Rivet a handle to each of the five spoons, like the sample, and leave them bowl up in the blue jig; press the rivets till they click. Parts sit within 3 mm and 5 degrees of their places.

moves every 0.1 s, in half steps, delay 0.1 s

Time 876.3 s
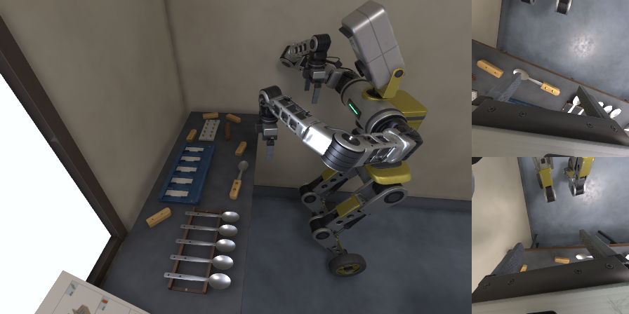C541 R578630493500600500504500400110e564608556 L526650429500600500505500400110e567606371

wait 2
L496502502502502502500
L488504505503504508500
L480504507505506512500
L475504512507510516500
L469504514507512522500
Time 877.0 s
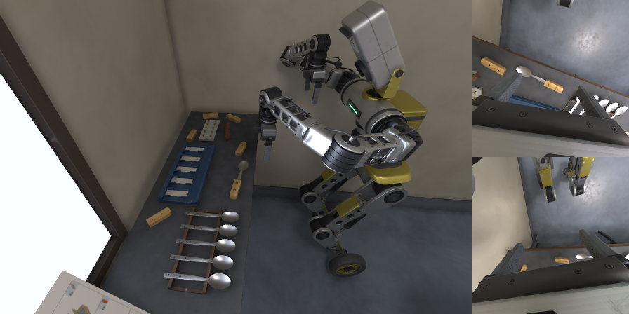C541 R578630493500600500504500400110e564608556 L523651431494600503501503400110e567606371

L461504519510516525500
L455502521510520529500e505504490
L451498523510524535500e505502490
L448490529511528541500e507506486
L446484533511532545500e505512486
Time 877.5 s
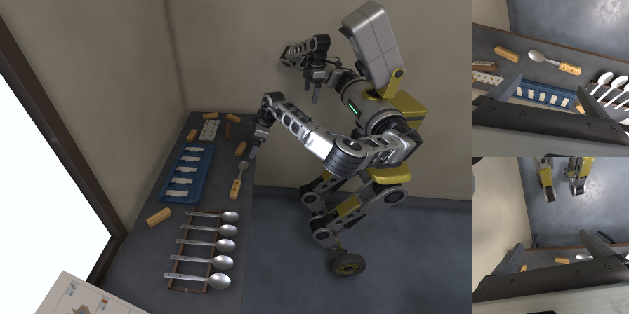C541 R578630493500600500504500400110e564608556 L511651436469594515481509402110e567608369

L448476539511536549500e507512484
L453466543509540554500e507512484
L459456547508542560500e507514484
L465442548504546566500e509514481
L473428548499550572500e511510481
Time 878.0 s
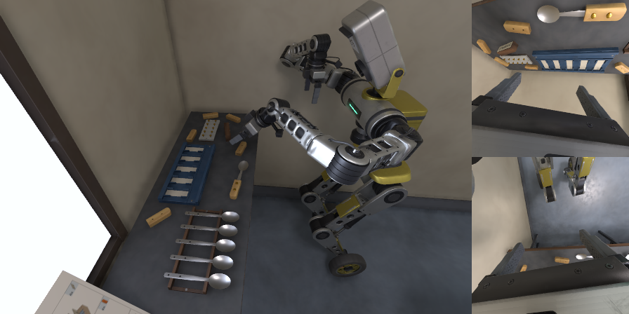C541 R578630493500600500504500400110e564608556 L499642448438568539445498416110e569611365

L483412543491552581500e513504481
L492400537484552591500e517502477
L506390532476552600500e519496477
L524392527467552606500e521494477
L544404525459550611500e521490479
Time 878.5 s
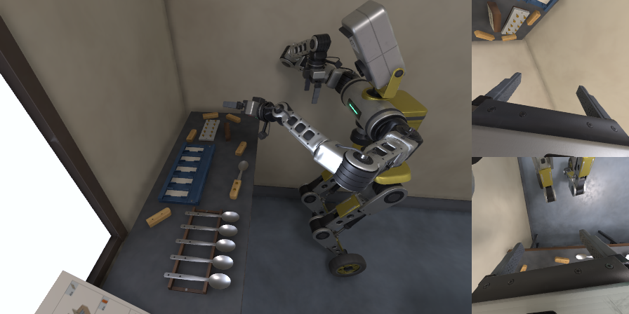C541 R577630493500600500504500400110e564608556 L497617458428519567439436453110e573611360

L564426524455550611500
L582450523451550609500
L593480516447550608500
L597510510443550606500
L596540500440552602500
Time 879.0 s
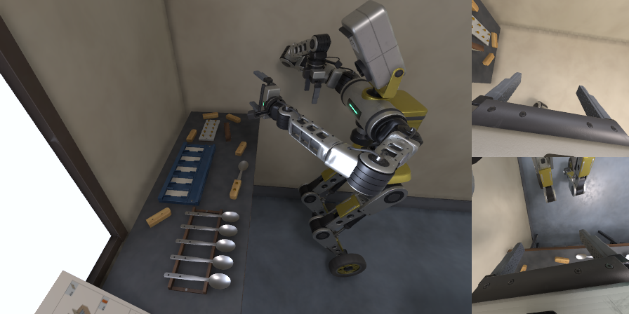C541 R578630493500600500504500400110e564608556 L516604463462497593521402506110e578609354

L591562486440554596500
L580582469437554588500
L567596452437554582500e521500483
L554602434437554574500
L539604419436552564500
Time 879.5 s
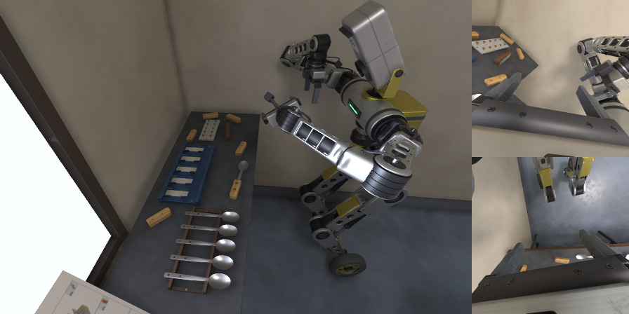C541 R578630493500600500504500400110e564608556 L538623455498536593591463516110e585607349

L528598406435550556500
L517590397437548548500
L509578391440544540500
L503564388442540532500
L499552390444536526500
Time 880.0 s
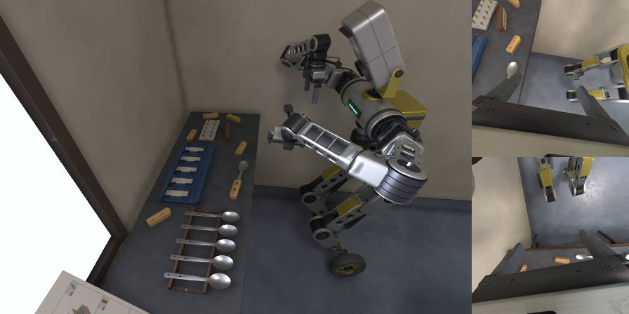C541 R578630493500600500504500400110e564608556 L543647429505581558598509480110e590606345

L497540394449532519500
L498528402453528513500
L496518412459522511500
L497512424464518506500
L500506436470514504500e504506496
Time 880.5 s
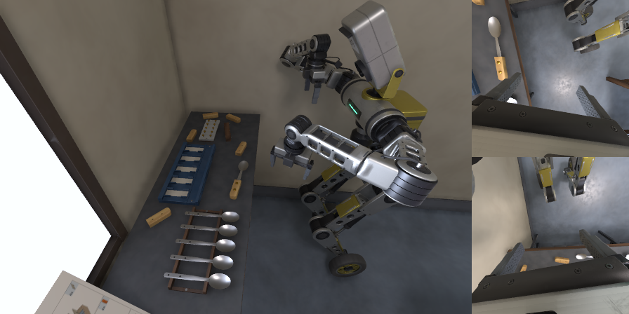C541 R578630493500600500504500400110e564608556 L543656402501598518587508451110e594605343

L499502450476512504500
L500502462482508501500
L500500476488504501500
L499500488494502500500
hold
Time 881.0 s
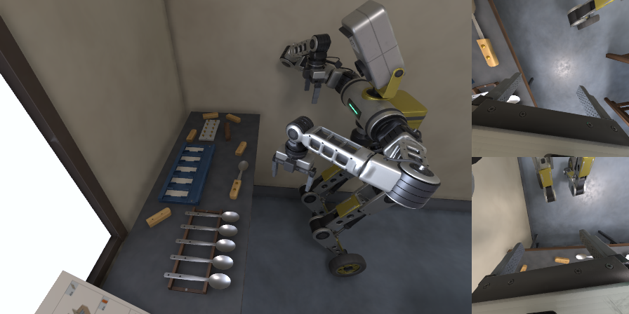C541 R577630493500600500504500400110e564608556 L543656392500600500582500443110e595606342

hold
hold
B501500502
B503500509
B506500518
B509500528
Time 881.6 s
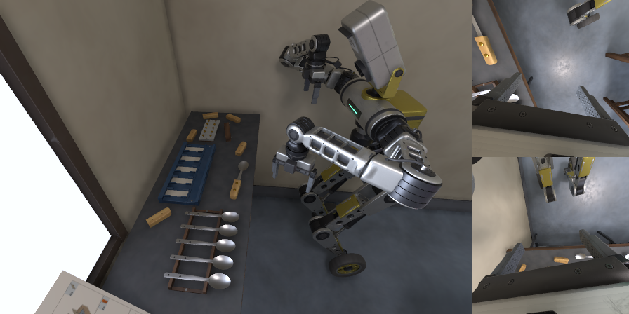C541 R576630492500600500506500400110e563608555 L543656390500600500583500445110e596606342

B512500538
L500500498 B515501547
R500500498 L502500498 B517501555
B519501562
B521501568
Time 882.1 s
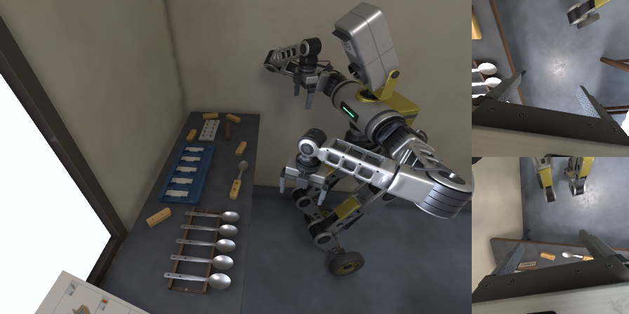C541 R565630480500600500522500403110e543608542 L549656374500600500591500459110e608606336

B523502573
B525502577
R500500498 B526502580
B526502582
B526502582
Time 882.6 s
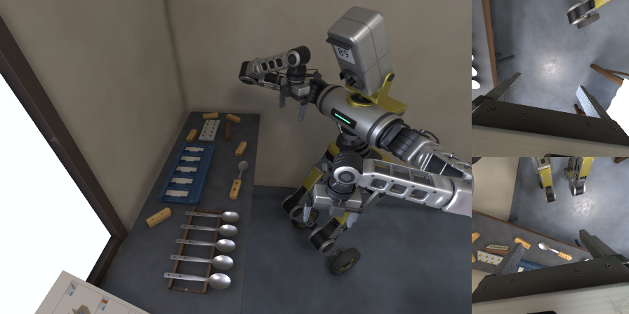C541 R550630456500600500549500413110e512608510 L564656350500600500599500486110e631606329

B526502582
B525502580
B524502577
B523501573
B521501568
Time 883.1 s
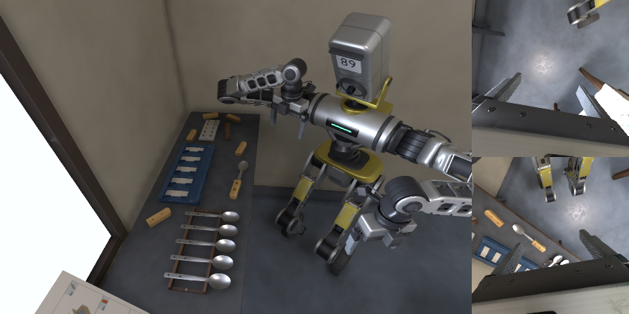C541 R542630427500600500572500431110e490608467 L587656330500600500599500516110e657606330

B519501561
B517501554
B515501546
B512500537
B509500528
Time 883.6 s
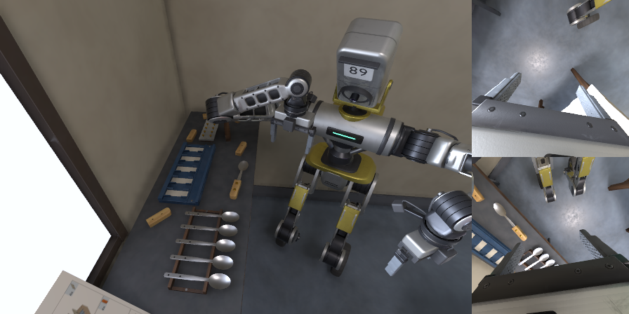C541 R542630406500600500585500447110e483608433 L606656320500600500593500536110e675606335

R498500502 L498500500 B506500518
L498500500 B503500508
L498500500 B501500499
R500500502 B502500491
B504500482
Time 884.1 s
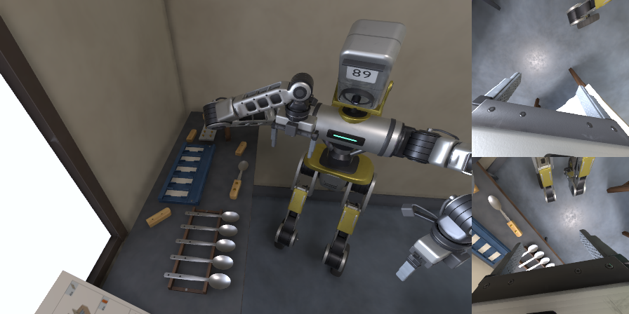C541 R542630402500600500587500450110e482608424 L609656319500600500592500539110e679606337

B507500474
R498500500 L498500500 B509500466
B511500459
L498500500 B512499452
B514499446
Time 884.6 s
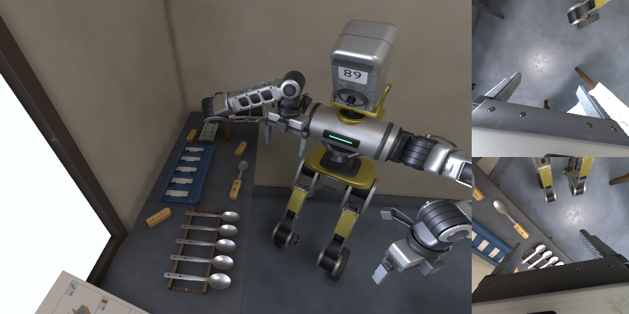C541 R536630406500600500580500440110e479608434 L593656315500600500596500528110e666606326

R500500502 B516499440
B517499434
B518499429
L498500500 B519499425
L498500500 B520499421
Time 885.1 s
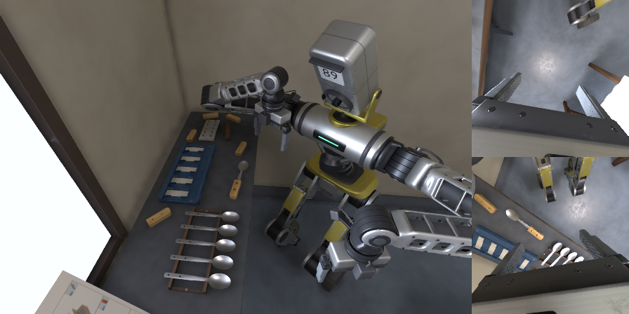C541 R525630416500600500564500423110e476608455 L558656314500600500600500505110e634606308

B521498418
B521498417
B521498416
B521498415
B522498415
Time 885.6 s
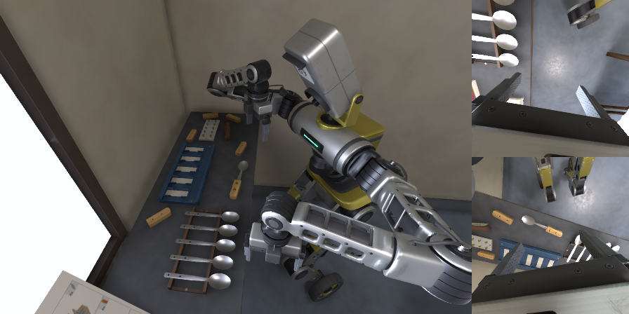C541 R515630432500600500537500407110e480608483 L515656324500600500597500474110e586606296

B521499417
B521499419
B520499422
B519498426
B518499430
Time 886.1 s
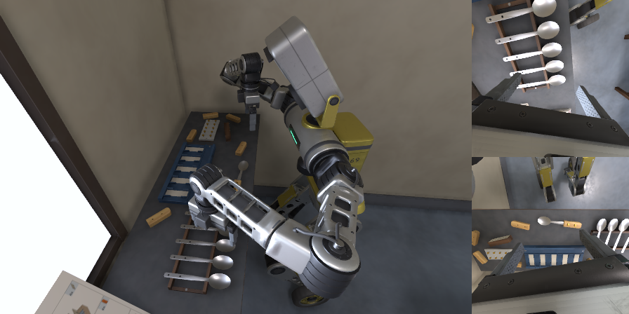C541 R510630449500600500508500400110e493608509 L478656346500600500584500446110e537606298

B517499435
B515499440
B513499446
B512500453
L502500498 B510500460
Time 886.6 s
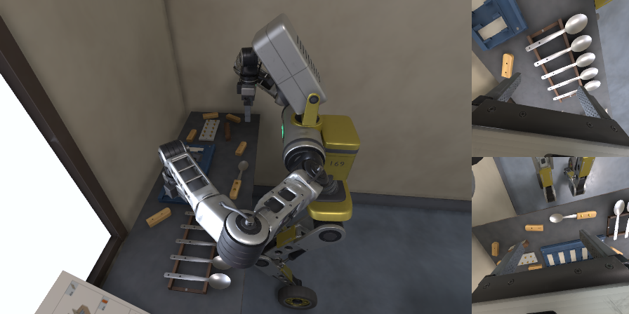C541 R510630463500600500485500401110e507608526 L456656370500600500570500429110e501606310

B508500468
R500500500 B506500475
B505500483
L500500498 B503500491
hold
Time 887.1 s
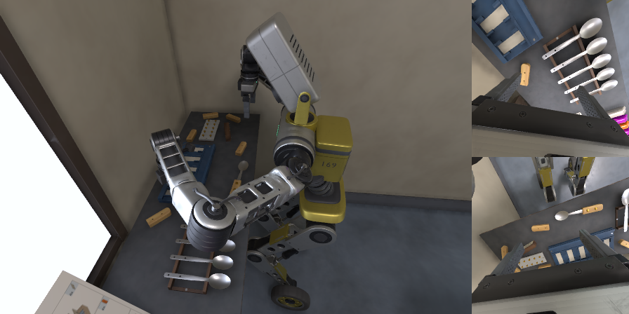C541 R511630469500600500476500403110e516608532 L448656381500600500563500422110e485606319

hold
hold
hold
R498508502500508500500 L490510503500500500494
R496518506500518500490e519498515 L478522505500500500478
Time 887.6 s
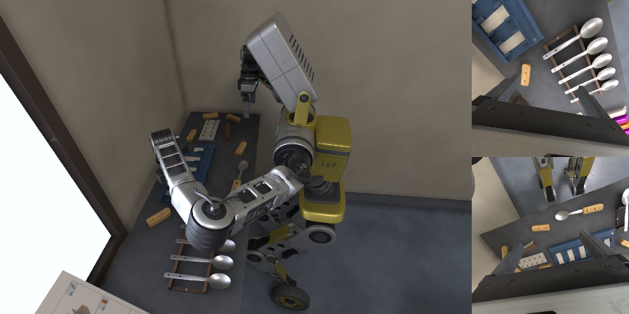C541 R511630469500600500475500403110e516608532 L448656381500600500563500422107e485606319

R493536514500532500500e540492528 L460540509
R491552519500546500491e554490537 L447554511500500500483
R489564523500560500500e558492536 L435564514
R488570527500566500490e550508533 L431568516500500500484
R486572527500568502500e536524528 L433568516
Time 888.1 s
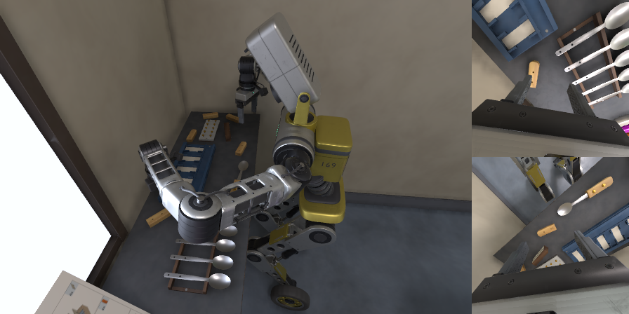C541 R509642473500600500439500421081e526607539 L435669384501600500563499422057e478609325

R486574527500568500491e528534524 L441568514500502502493
R488574527500568500500e527536522 L453568511
R488574527500568502490e527536520 L464566508
R488574527500570502500e527536518 L480552505
R488574527500570500491e525532514 L492536503
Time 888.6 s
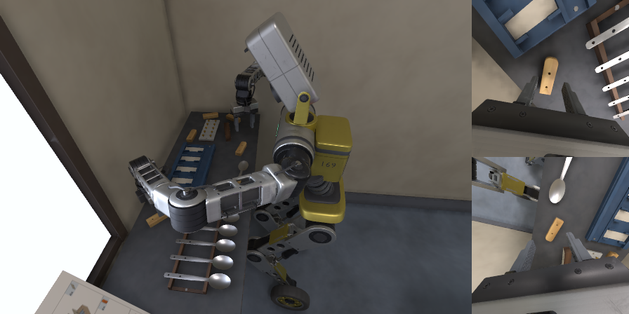C541 R505663481500600500404500472062e534615545 L422687387500600500562500422048e470616335

R488576527500568500500 L498518500
R486578525500564502494
R489578521500554502500 L500500500
R493574516500542500500
R495558508500524500500
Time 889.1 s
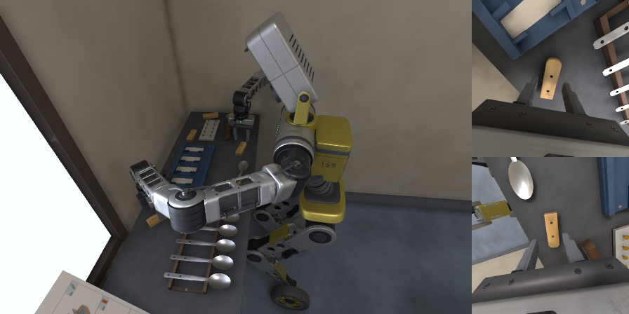C541 R502683487500600500404500528047e539624548 L422691387500600500562500422048e469618336

R498540504500510500500
R500520500
hold
hold
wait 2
R498506500 L498506500500498500500
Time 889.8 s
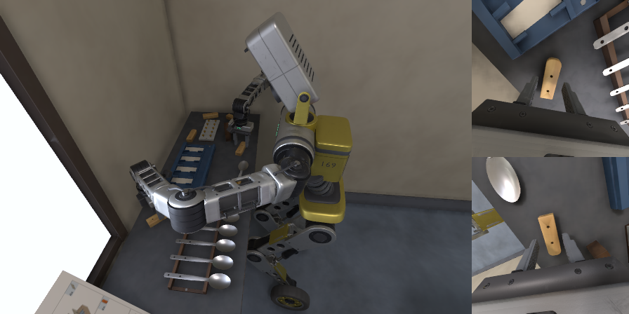C541 R502691488500600500407500536047e540628548 L422691387500600500562500422048e470618336

R498512502500500502500 L498514498500496500500
R498522502 L498522498
R500526500 L500526500500498500500
R500524498 L500524500
R500516500 L500518500
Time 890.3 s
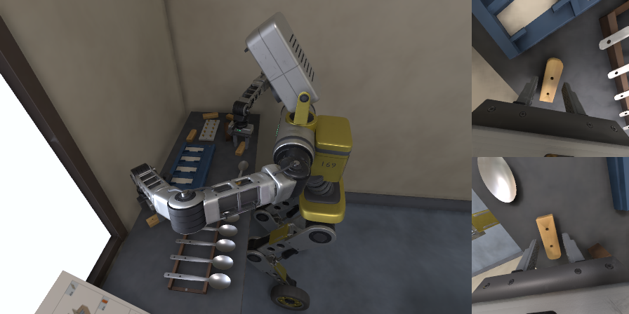C541 R501695488500600500407500536047e540630548 L422695387500600500564500423048e469620337

R500508500
R500504500500502500460 L500504500500500500460
R500500500500500500460 L500500500500500500460
R500500500500500500465 L500500500500500500460
L500500500500500500490
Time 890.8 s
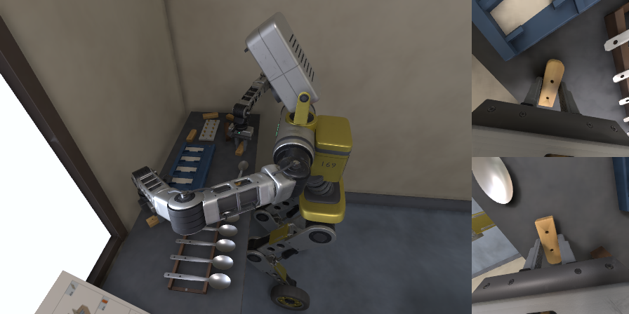C541 R501697488500600500407500536029e539631548 L422697387500600500564500423029e469621337

R500498500 L500498500500500500490
R500484500 L500484500500500500490
R500468500 L500468500
R496454500500496500500e500476502 L500458502500496500500
R490448501500490500500e494472500 L502454504500492500500
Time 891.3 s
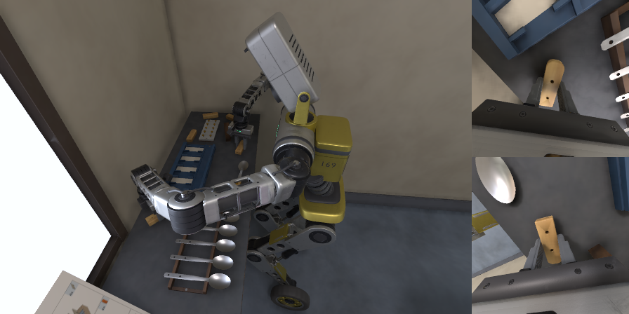C541 R501694488499600500407500536029e540630548 L422694387500600500564500423028e469619336

R470450500500472500500 L505458510500476500500
R448458497500454500500 L507464518500458500500
R430472496500438498500 L510474525500442500500
R424486497500432500500 L514480527500434500500e497478514
R422494497500428500500 L514488529500430500500
